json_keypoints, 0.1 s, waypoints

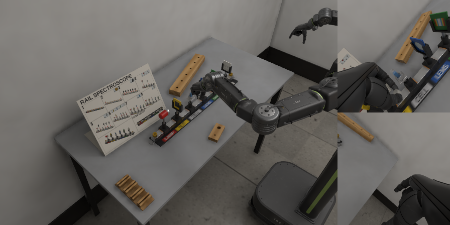R 442 -391 211, 0 0 -100, 100 0 0, 52, tips 13 -4 105, 12 83 105, 6 36 62, -8 34 55, -18 33 50. L 583 385 167, 0 0 -100, -99 17 0, 1, tips 13 -30 104, 13 -50 105, 6 -38 53, -8 -35 47, -18 -35 43. Base. Camera -27 1262 1113, 48 -52 -71, -73 -68 -1
{"right": {"points": [441.5, -391.0, 330.9, 405.9, -390.6, 210.9, 477.6, -390.4, 211.0], "thumb": [12.5, -4.4, 104.5], "index": [12.3, 83.3, 105.2], "middle": [5.6, 36.4, 61.9], "ring": [-8.4, 33.6, 55.3], "little": [-17.8, 32.7, 50.1]}, "left": {"points": [583.9, 385.2, 286.7, 573.0, 386.4, 166.8, 593.6, 383.0, 166.7], "thumb": [12.8, -30.4, 104.2], "index": [13.2, -49.7, 105.1], "middle": [5.8, -38.1, 52.8], "ring": [-8.2, -35.1, 47.2], "little": [-18.2, -34.6, 42.9]}, "base": [0.0, 0.0, 0.000]}

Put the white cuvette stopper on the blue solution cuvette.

{"right": {"points": [442.0, -390.9, 330.8, 406.2, -390.5, 210.7, 478.2, -390.2, 210.8], "thumb": [12.5, -4.7, 104.5], "index": [12.4, 83.2, 105.2], "middle": [5.6, 36.8, 61.4], "little": [-17.6, 32.6, 50.1]}, "left": {"points": [644.7, 366.7, 313.3, 634.8, 367.2, 193.3, 654.8, 366.5, 193.3], "thumb": [13.8, -40.6, 100.9], "index": [15.0, -38.9, 101.4], "middle": [5.7, -38.1, 52.7], "ring": [-8.2, -34.9, 47.2], "little": [-18.1, -35.4, 43.0]}, "base": [-0.5, -0.4, 0.000]}
